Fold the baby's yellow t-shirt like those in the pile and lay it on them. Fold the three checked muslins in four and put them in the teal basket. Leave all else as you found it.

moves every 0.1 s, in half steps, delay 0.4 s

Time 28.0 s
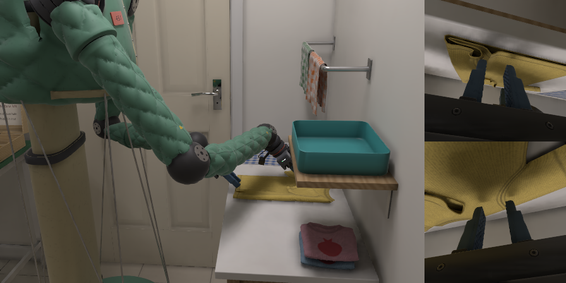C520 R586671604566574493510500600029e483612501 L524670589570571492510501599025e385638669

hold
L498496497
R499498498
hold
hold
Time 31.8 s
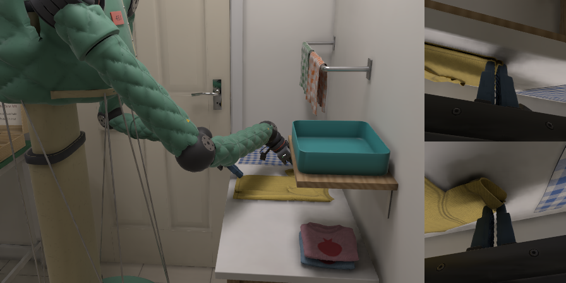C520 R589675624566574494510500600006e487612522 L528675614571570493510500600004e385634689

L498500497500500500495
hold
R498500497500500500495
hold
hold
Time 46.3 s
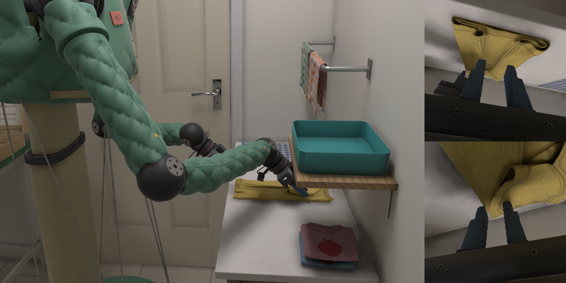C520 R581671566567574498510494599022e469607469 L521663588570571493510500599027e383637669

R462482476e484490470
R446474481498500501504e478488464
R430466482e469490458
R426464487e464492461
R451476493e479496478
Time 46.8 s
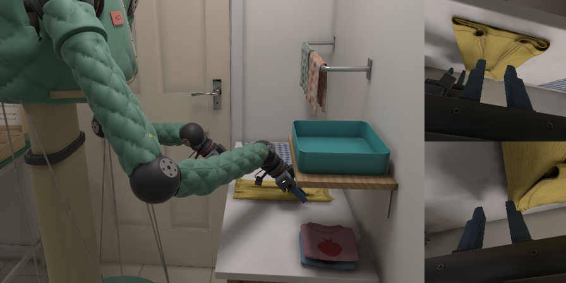C520 R577671557567574494510499600029e466605463 L521663588570571493510500599027e383637669

Re493496493
R498498504
hold
hold
hold
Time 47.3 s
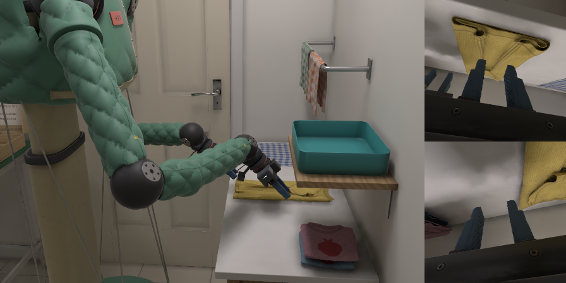C520 R562664553566574494510500600033e458603453 L521662588571570493510500599027e383637669

R463494509500498493500 L494496513500504496500
R428492516500496488500e460510485 L494496525499510494503
R412494521499494487500e455512483 L494498532497514492500
R422492522499494487500e459510487 L497498530496514490505
R429496525499494487500e461512494 L501500528498512489500
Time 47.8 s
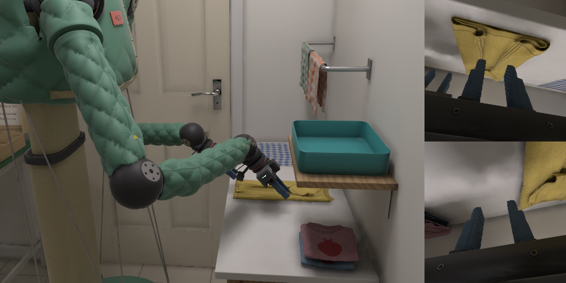C520 R562664553566575493510500600033e458603453 L521663588570571493510500599027e383637669

R436496526499494487500e465512496 L503500524498512489500
R443496526499492487500 L503500524498514489500
R449498527499492487500 L505500523496516490500
R451500535501490486500 L506502522495516489500
R452504541501490486497 L510504520494518487503
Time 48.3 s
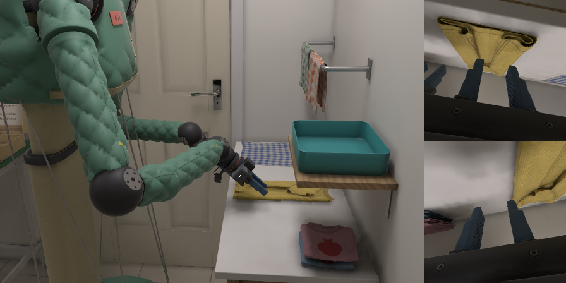C520 R543663558574567497505500600033e447605449 L520662595574565484521500598032e383634684

R458508542499490484500e482518513 L513506518493518485500
R462512542501490483500e486516516 L517510516493518485500
R474512535502490485500 L515512512494516487500
R482514525500490488500 L511512507495514489500
R492516514500494493500 L507514503497510492500
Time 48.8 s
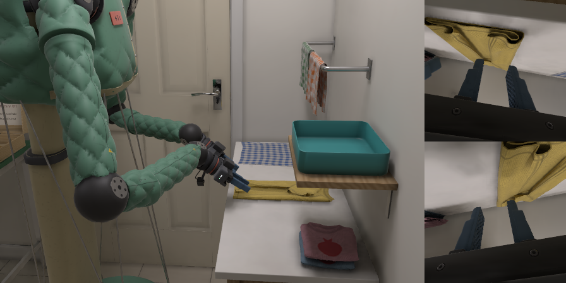C520 R530663566582557503497500600033e438610450 L522663600577557471534500594035e386630700

R494516506 L506514501
R497510502 L502510499
hold
hold
hold
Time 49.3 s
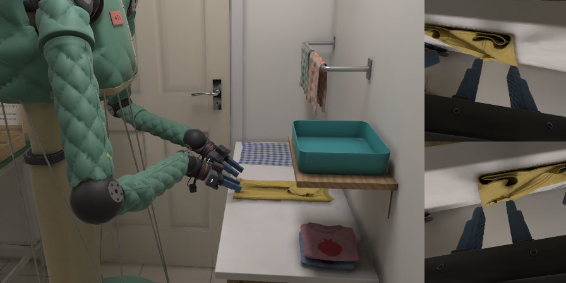C520 R524667574588547509489500599030e435613453 L526667602578547459546500589035e391627710

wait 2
Le488506481
Le469512461
Le457516446
Le459514445
Le463512443
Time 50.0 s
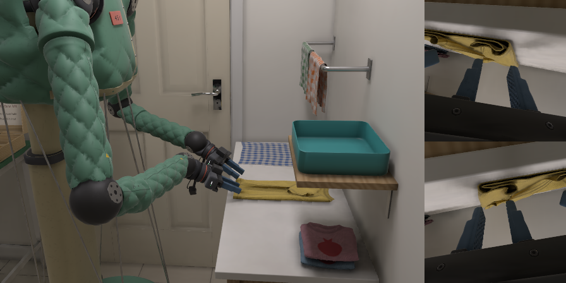C520 R523669574588547510489500599030e434613454 L526669602578547459547500588035e392627710

L498498501e464510445
Le476508458
hold
hold
hold
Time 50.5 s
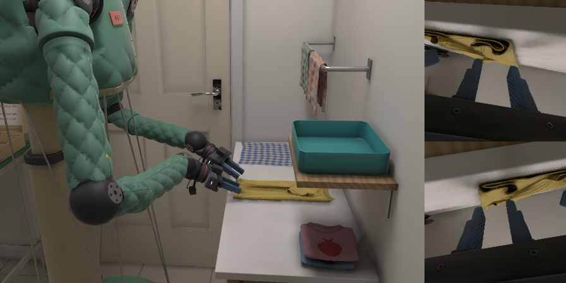C520 R523669574588547510489500599030e434613454 L526669602578547458547500588035e381630698

R498506501 L498506504
R497514499 L498514504500500500503
R497518499 L498518504
R497514499 L499516503
R497512499 L499512503
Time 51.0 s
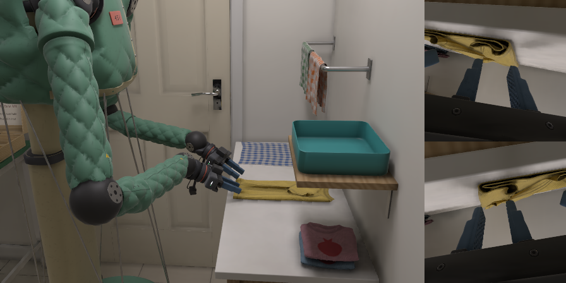C520 R524669574588547510489500599030e434613454 L526669602578547459547500588035e378631692

R498508501 L498510501
R498506501e508500502 L498508501
R498504501 L498506501
hold
hold
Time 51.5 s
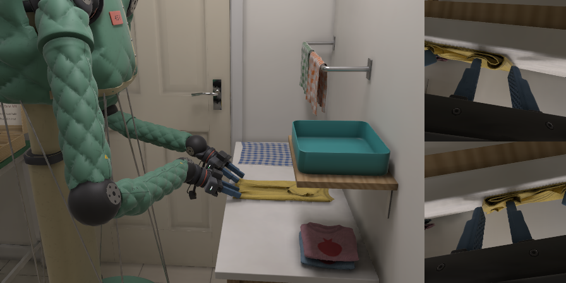C520 R523674574588547510489500599030e433614455 L526673603578547459547500588038e378631692

hold
R499500503500500500496 L497500499500500500493
hold
R499500503498500501491 L499500498500500500491
R498500501 L499500498
R498500501500500500494 L497500499500500500493
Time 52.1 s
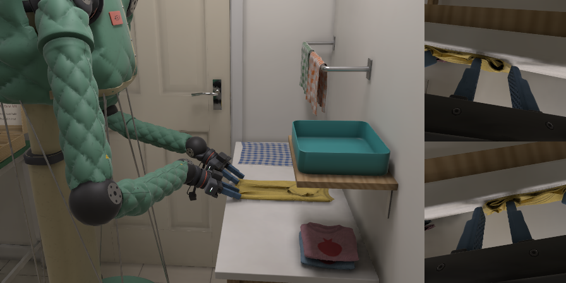C520 R523674574588547510489500599030e434614455 L526674603578547459547500588038e378631692

R498500501500500500500 L496500498
R499500503498500501495 L497500499501500502493
L497500499
R498500501500500500497 L497500499502500499496
L496500498
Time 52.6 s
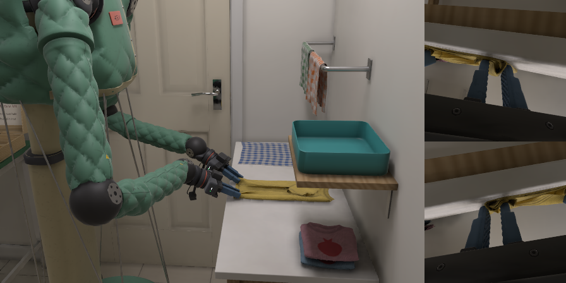C520 R523674574588547510489500599016e434615455 L526674602578546458547500588018e378631692

R498500501
hold
L497500499501500502495
hold
hold
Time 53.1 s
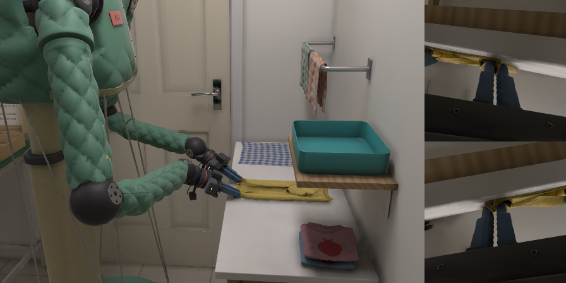C520 R523674574588547510489500599007e434615455 L526674602578546458547500588006e377631691

hold
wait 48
R488488503500500507500 L488488503500500507500
R476476503500500512500 L477478505500500512500
R471470502499500514500 L473472505501500513500
R469472503501500516495 L470472504501500513500
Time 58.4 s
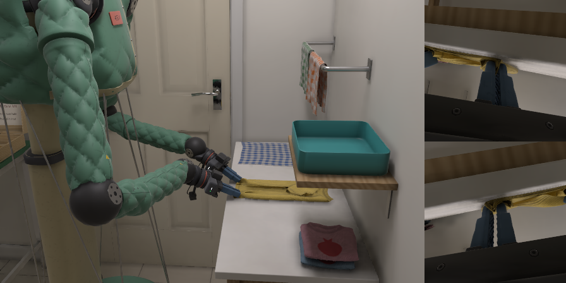C520 R523674575588547510489500599007e434615456 L526674601578547459547500588003e377631690

R469474503501500513500e504490488 L468474506501500513500
R467476504501500513500e505490490 L465476505501500513500
R467478504501500513500e502492492 L465478505501500513500
R467478504502500511500e499494494 L466478507501500513500
R464478503502500511500 L466478507500500512500
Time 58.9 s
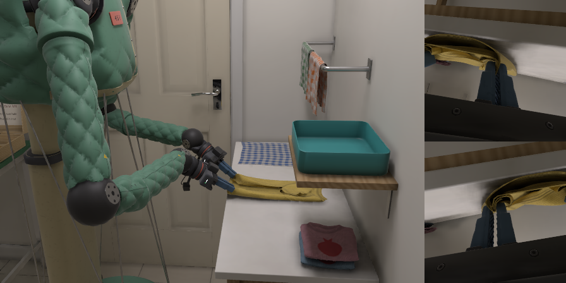C520 R517669575582556510489498599004e433613453 L520669602573555459546504588003e376629694

R463480504501500513500 L464480506502500511500
R463482504501500513500 L463482504503500512500
R463482504500500512500 L461482505501500513500
R460484504500500512500e498498497 L461484505500500512500
R457484506501500513500e498498497 L459484506500500512500
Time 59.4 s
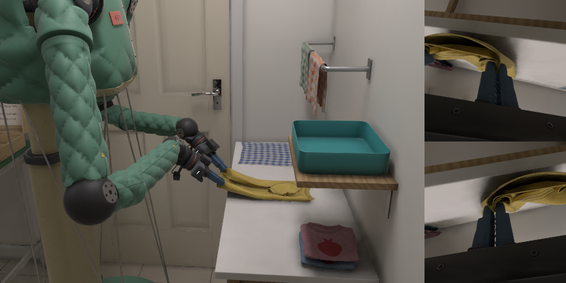C520 R508663576575565511489495599004e432611450 L511664604566564460545509589003e372627698

R457486506501500513500e495498496 L458488507501500513500
R458488505500500512500e492500498 L459488506501500513500
R473492502e496500500 L472492503
R489496502
R498498501501500502500
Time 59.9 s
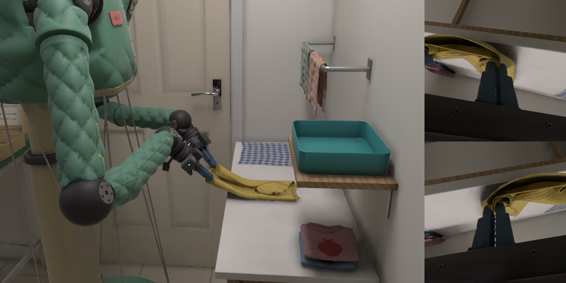C520 R498659577567573512490493599004e431611449 L501660605558571461544513589003e368624701

hold
hold
hold
R498498501
R507488500501500502500 L507488500501502502500
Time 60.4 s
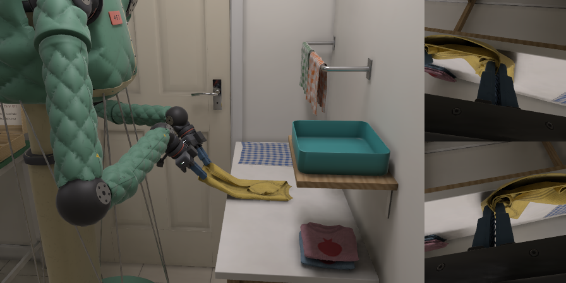C520 R493658577564576512490492599004e429611449 L496659605555574461544514589003e365622702

R522472498501500506500 L522472498500502507500
R535462495500500512500 L536460497500500512500
R542460495500500512500 L542458495501500513500
R543462494500500512500e546484498 L543462494502500511500
R542466495500500512500e547482497 L543466494502500511500
R543470494502500511500e546482498 L543470494502500511500
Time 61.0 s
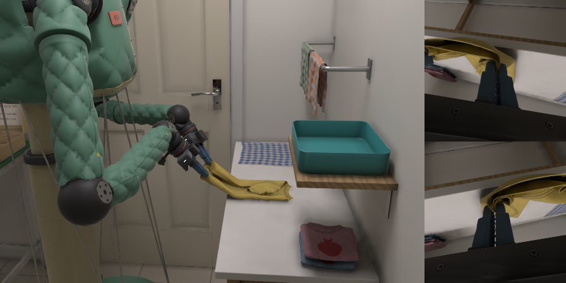C520 R496656577562577513491491599004e431610448 L498656605553575461544515589003e369624702

R546472495501500509500e542484500 L546474495500500512500
R548476494501500509500e540484501 L548478494499500510500
R552478494501500509500e540482501 L551478492501500509500
R554482492501500509500e539482502 L554480492501500509500
R554484492501500509500e537484503 L553484495501500509500
